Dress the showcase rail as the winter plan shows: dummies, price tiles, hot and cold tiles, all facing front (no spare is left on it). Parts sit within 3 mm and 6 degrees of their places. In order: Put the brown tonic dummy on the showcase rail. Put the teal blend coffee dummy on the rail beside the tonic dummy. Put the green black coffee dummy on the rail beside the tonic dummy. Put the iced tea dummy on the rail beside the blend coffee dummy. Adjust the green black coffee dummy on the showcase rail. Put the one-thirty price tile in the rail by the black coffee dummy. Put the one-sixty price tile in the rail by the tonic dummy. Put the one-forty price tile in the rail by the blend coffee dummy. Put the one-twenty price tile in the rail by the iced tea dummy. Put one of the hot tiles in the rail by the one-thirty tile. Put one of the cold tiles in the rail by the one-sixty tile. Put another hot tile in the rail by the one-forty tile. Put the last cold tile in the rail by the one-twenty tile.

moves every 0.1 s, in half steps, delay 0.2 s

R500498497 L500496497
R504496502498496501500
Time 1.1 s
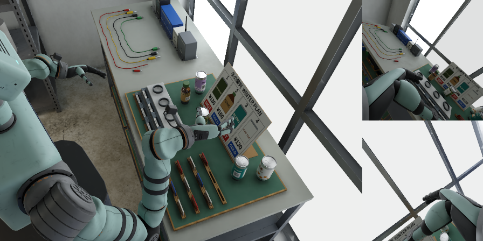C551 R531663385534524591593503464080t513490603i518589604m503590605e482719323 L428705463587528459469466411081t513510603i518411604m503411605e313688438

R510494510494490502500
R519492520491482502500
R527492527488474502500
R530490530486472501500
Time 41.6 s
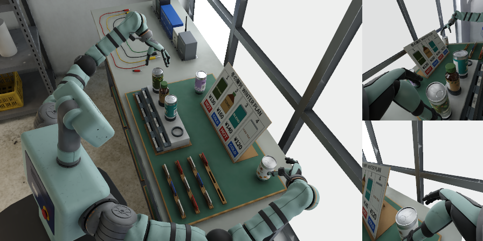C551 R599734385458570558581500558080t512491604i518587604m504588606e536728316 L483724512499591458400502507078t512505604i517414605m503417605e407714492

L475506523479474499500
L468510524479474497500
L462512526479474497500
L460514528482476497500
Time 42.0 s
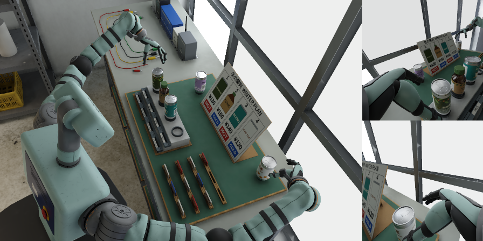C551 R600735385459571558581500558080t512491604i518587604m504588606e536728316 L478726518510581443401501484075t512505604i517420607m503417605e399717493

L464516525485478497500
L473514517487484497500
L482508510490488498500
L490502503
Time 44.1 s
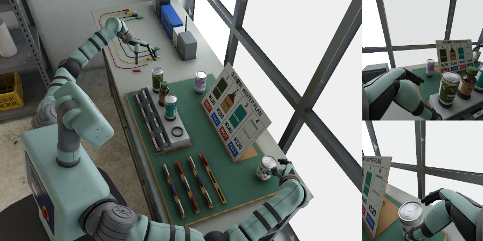C551 R596743391459571558582500558068t513500605i518578605m504583606e535734316 L470730525525571434407499463075t512505604i517420607m503417605e390720493

R489510509t500504500i500495500m500495500
Rt500504500i500495500m500495500
Rt500504500i500495500m500495500
Rt500499500i500501500m500495500
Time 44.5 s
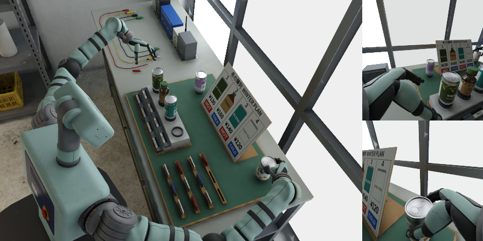C551 R593747395460571558582500557057t513505605i518572605m504577606e534738316 L470730525525571434407499464075t512505604i517420607m503417605e390720493

Ri500501500m500495500
Rm500495500
Rm500500499
Rt500507500i500496500m500499499
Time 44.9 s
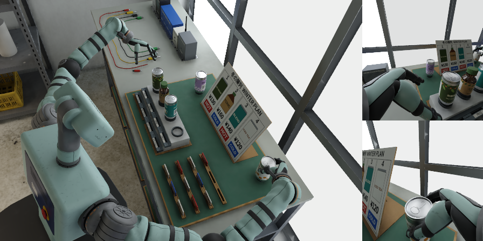C551 R593747395460571558582500557055t513504605i518573605m504571606e534738316 L470730525525571434407499463075t512505604i517420607m503417605e390720493

Rt501513500i500492500m500498500
Rt501516499i500490500m500495500
hold
Rt501515499i499490499m500493499
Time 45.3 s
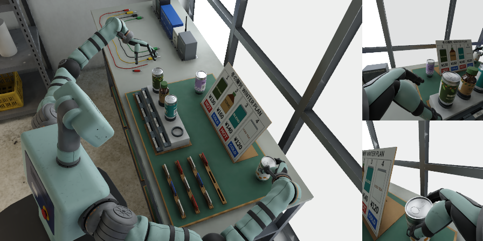C551 R593747395460571558582500557052t513507605i518571606m504572605e534738316 L470730525525571434407499463075t512505604i517420607m503417605e390720493

R499496498
R499492498t500515499
R496484498502498499500
R492472499
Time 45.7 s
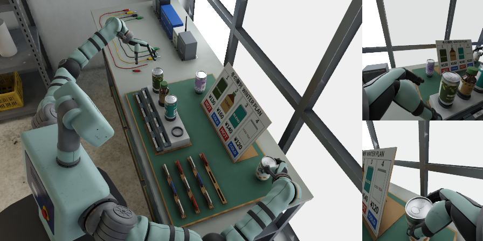C551 R593747395460571558582500557051t513507605i518570605m503571605e534738316 L470730525525571434407499463075t512505604i517420607m503417605e390720493

R483462501500498500500
R458462509
R432468518500498500500
R415474523500496500500
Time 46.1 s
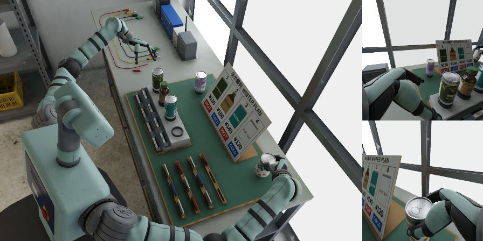C551 R590741396459571558581500558051t513507605i517570605m503571605e534736315 L470730525525571434407499463075t512505604i517420607m503417605e390720493

R409478528501496502500
R407482535501496502500
R408484537501494502500
R409484541501494502500e500510513
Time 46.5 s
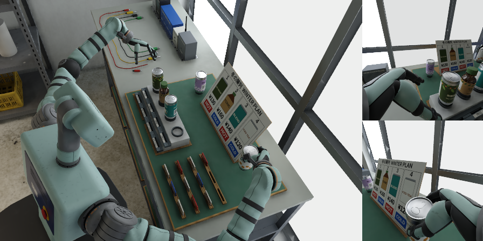C551 R570736403458571557580500560051t513507605i517570605m503571605e533738308 L470730525525571434407499464075t512505604i517420607m503417605e390720493

R410486546500494500500e501510523
R413486549500494500500e504504530
R416484549501494502500e505502537
R417484550501494502500
